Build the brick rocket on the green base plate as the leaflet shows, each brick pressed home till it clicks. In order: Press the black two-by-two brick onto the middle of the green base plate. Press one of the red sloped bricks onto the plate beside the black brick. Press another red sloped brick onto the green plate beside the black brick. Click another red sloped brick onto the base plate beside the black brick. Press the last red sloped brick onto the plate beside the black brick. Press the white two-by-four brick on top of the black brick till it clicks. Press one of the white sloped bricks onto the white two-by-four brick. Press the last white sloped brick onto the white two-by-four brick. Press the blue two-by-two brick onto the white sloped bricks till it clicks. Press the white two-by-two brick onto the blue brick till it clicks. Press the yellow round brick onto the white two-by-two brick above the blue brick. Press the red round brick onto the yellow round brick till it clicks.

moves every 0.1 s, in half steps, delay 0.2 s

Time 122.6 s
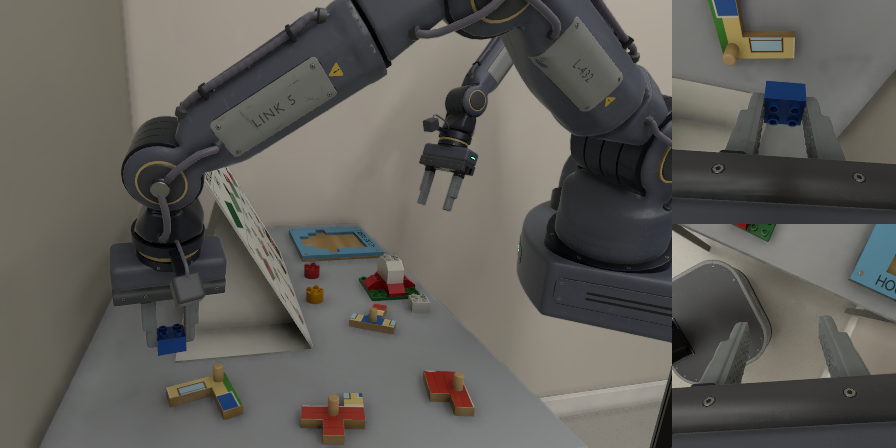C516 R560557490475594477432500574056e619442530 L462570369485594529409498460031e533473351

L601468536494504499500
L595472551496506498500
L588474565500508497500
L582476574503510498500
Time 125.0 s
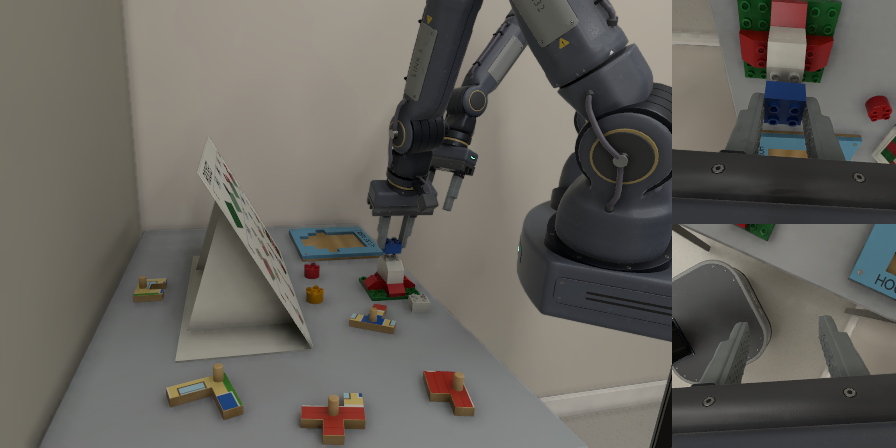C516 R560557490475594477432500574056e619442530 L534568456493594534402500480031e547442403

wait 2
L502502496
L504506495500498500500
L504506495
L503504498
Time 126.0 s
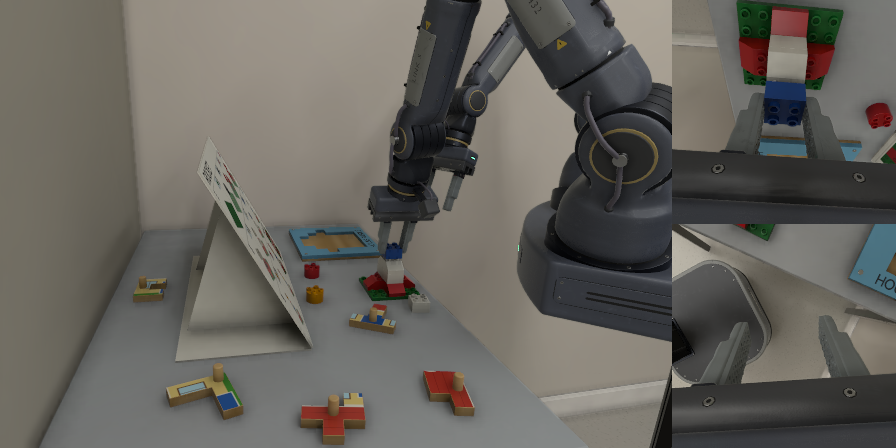C516 R560557490475594477432500574056e619442530 L534570455493594534402500479031e546443405

L502508499
L503514500
L503520500
L501522502
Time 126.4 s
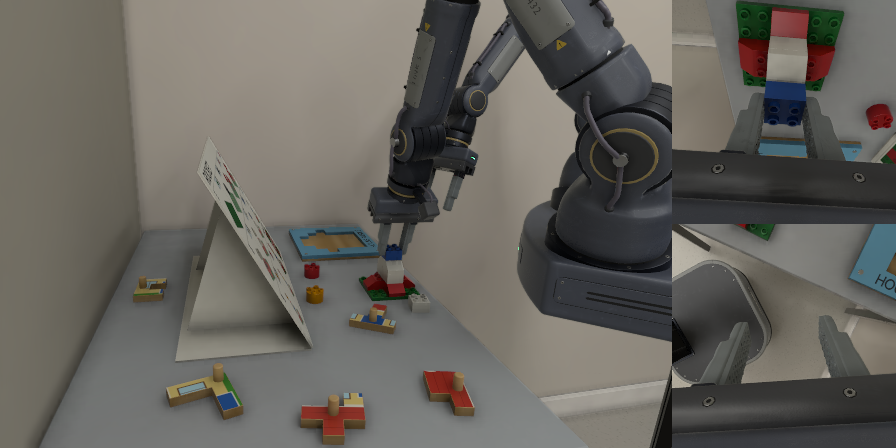C516 R560557490475594477432500574056e619442530 L534572455493594534402500479031e546444407

L501524502
L502516499
L503500498
L502490496
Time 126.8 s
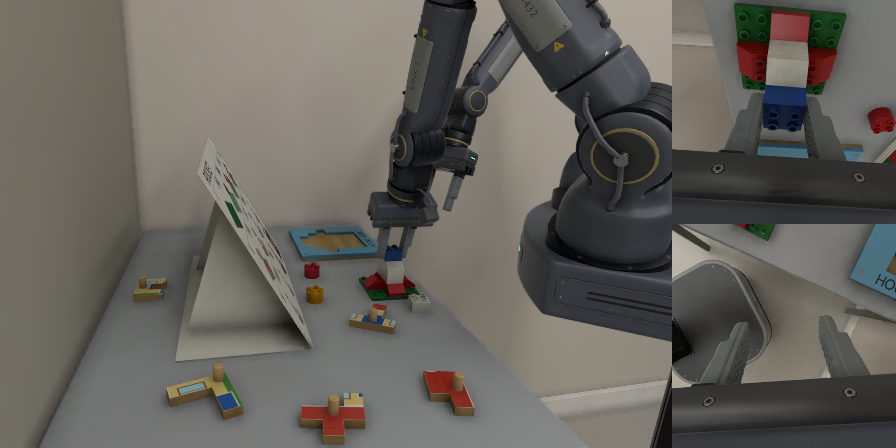C516 R560557490475594477432500574056e619442530 L534573455493594534402500479032e545445408

L502488496
hold
hold
L502498499
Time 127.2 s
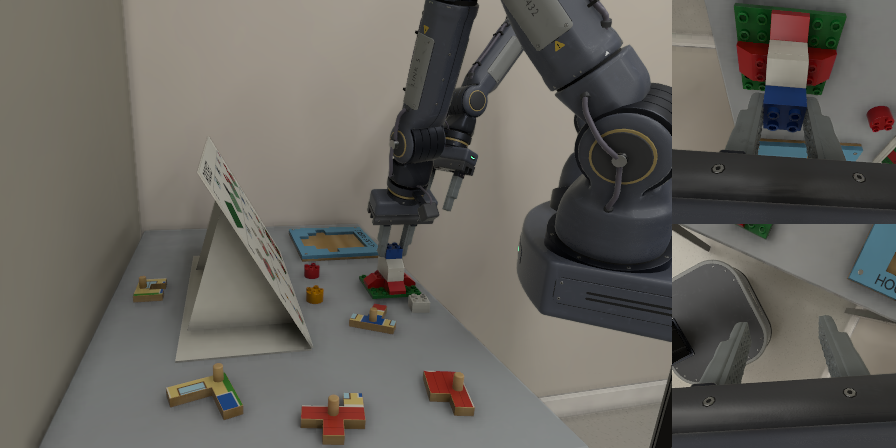C516 R560557490475594477432500574056e619442530 L534572455493594534402500479031e546444407

L502498499500500500525
hold
hold
hold
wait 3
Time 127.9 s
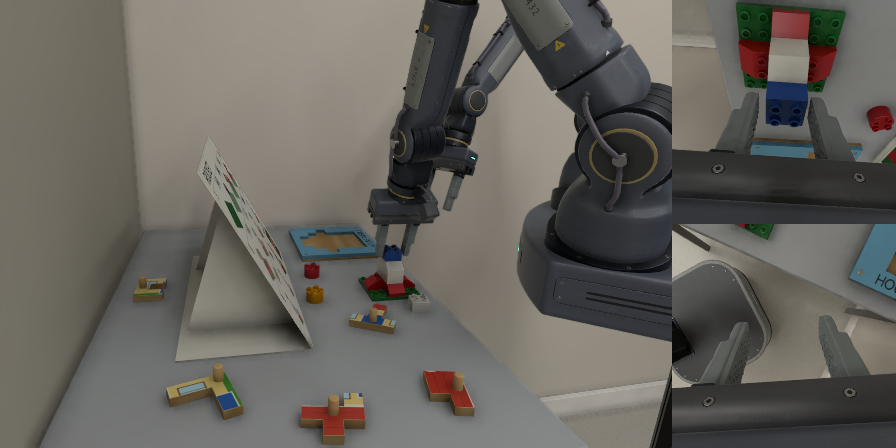C516 R560557490475594477432500574056e619442530 L534572455493594533402500479048e546444406

hold
L502498499
L502486499
L504472495
L506458488
L509452479497502500500
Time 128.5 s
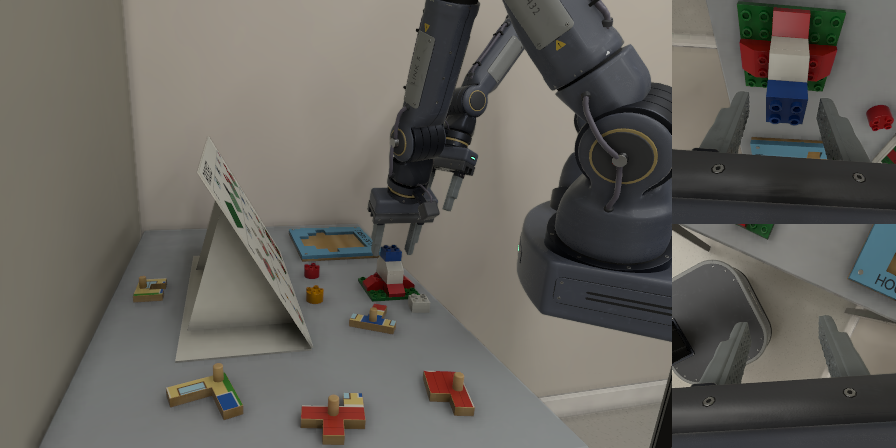C516 R560557490475594477432500574056e619442530 L534570455493594533402500479056e547442404

L521472461492506499500
L533504443487510499500
L539540433484512499500
L539564433483514497500
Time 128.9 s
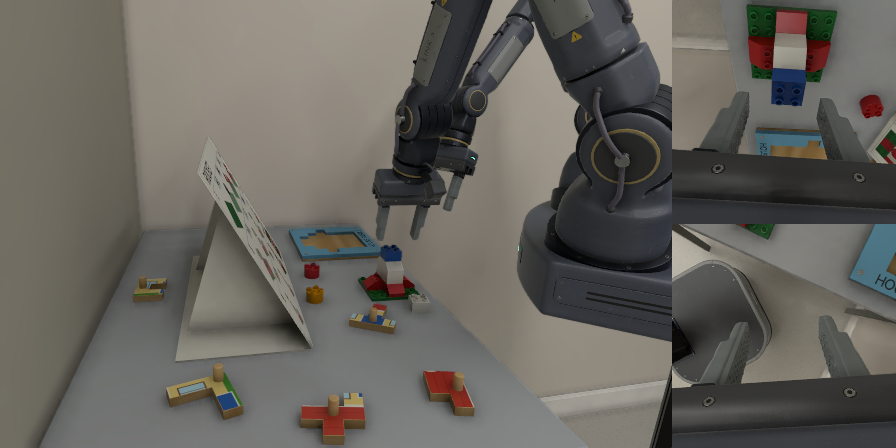C516 R560557490475594477432500574056e619442530 L537563450494595531402500481056e552438396

L530574449486512498500
L523574467489508498500
L512562486493504500500
L505552497
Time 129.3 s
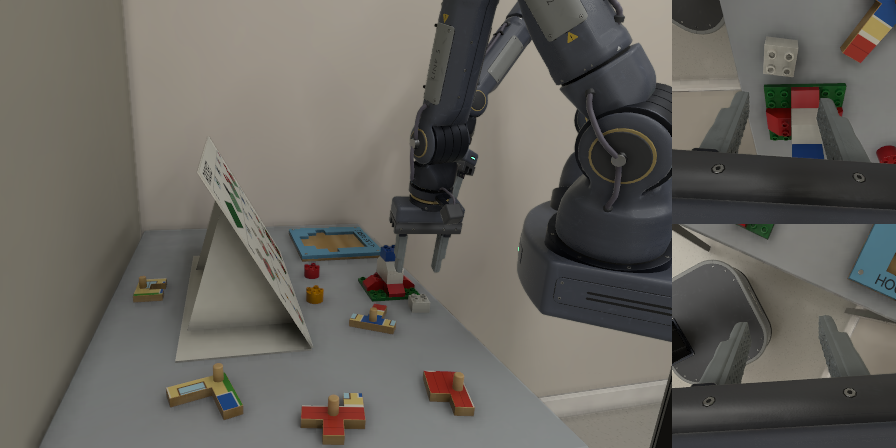C516 R560557490475594477432500574056e619442530 L544575437498598521400500490056e549442406

L500534500
L500522500
hold
L502502499
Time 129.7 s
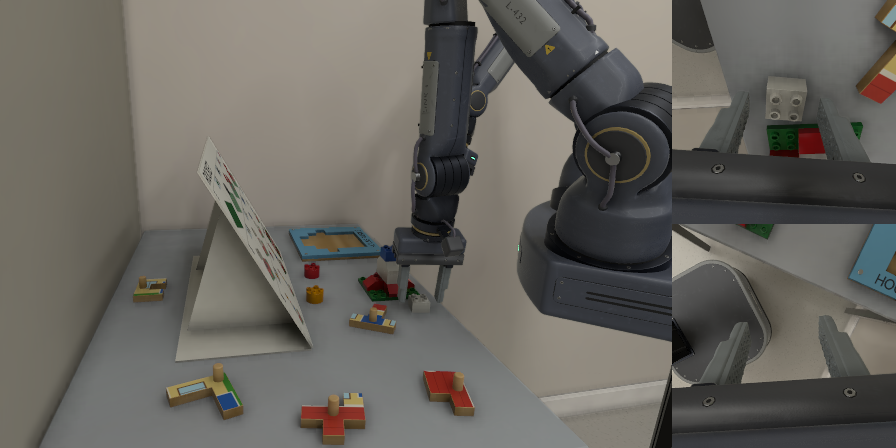C516 R560557491475594477432500574056e619442530 L546586435499598517400500492056e544451421

hold
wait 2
L502498499500502500460
L502498499500502500460
L502500499500500500460
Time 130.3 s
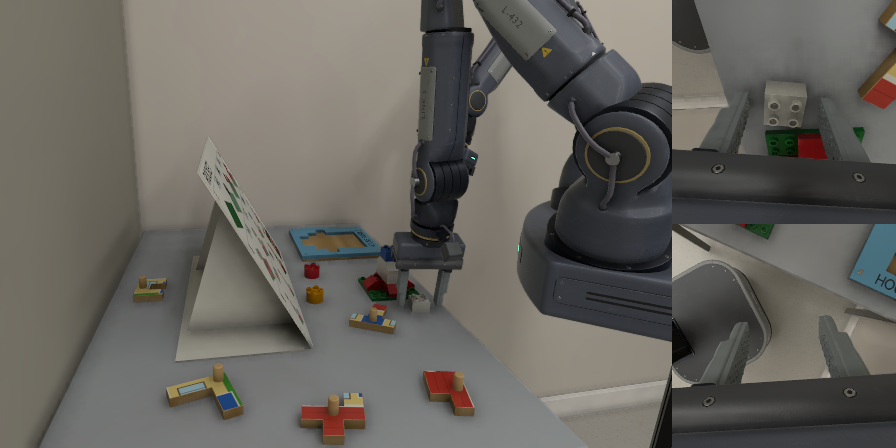C516 R560557490475594477432500574056e619442530 L546588435498598517400500492056e543452422

hold
L502498499500500500460
L502498499500500500469
L502498499
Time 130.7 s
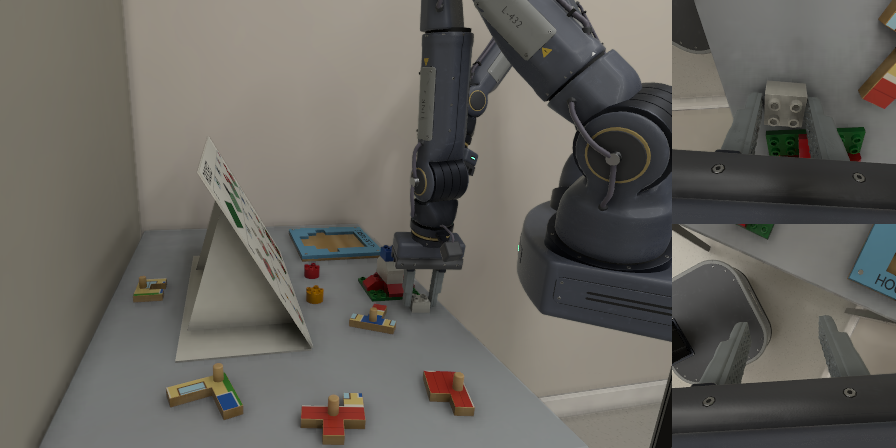C516 R560557490475594477432500574056e619442530 L546588435499598517400500492031e543452422

L502488499
L502474499
L500452503500498500500
L496432508
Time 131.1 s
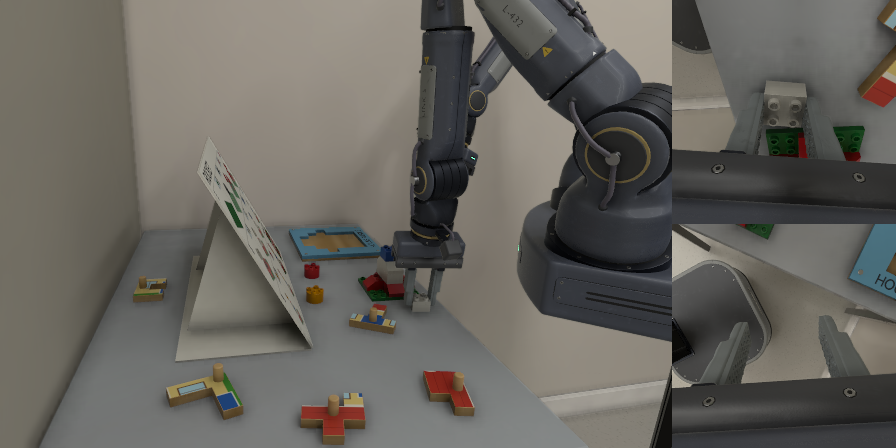C516 R560557491475594477432500574056e619442530 L546587435499598517400500492031e544451421

L488420521500494500500
L481416535500490500500
L476422546500490500500
L473430551500490500500
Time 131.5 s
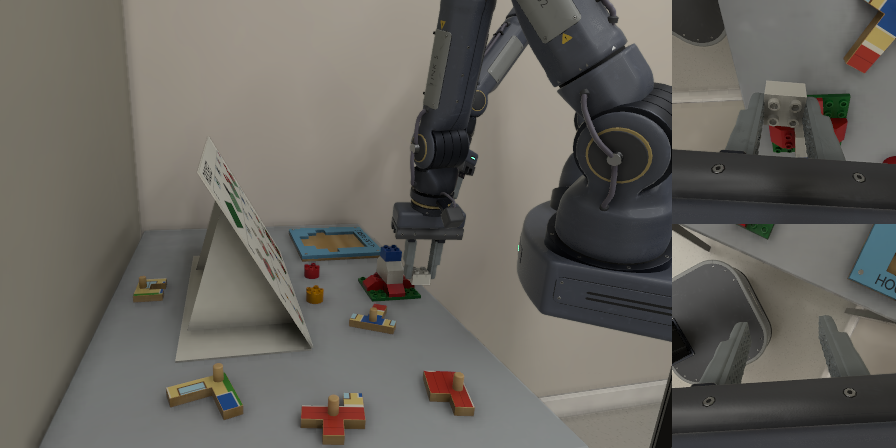C516 R560557490475594477432500574056e619442530 L544571439498599517401500489031e553438402

L473444551500490500500
L475462547502492499500
L481488538503494500500
L485514528501496502500
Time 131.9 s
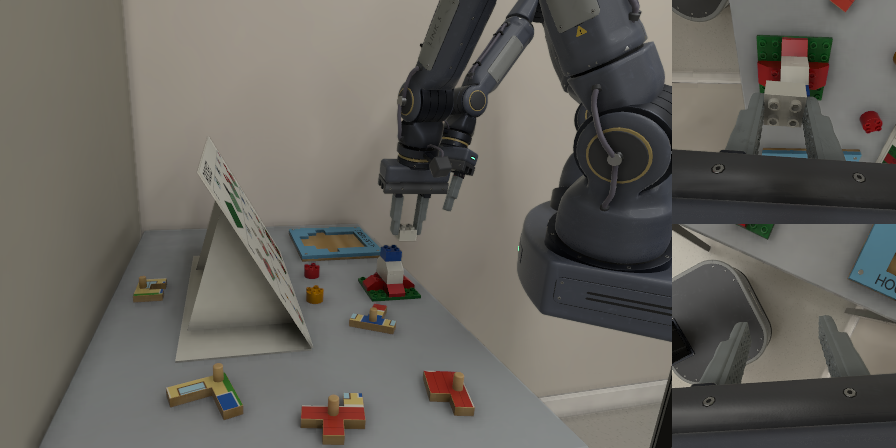C516 R560557490475594477432500574056e619442530 L537557450497599517402500481031e557435398

L492532516
L498538504
L502530499
L502518499
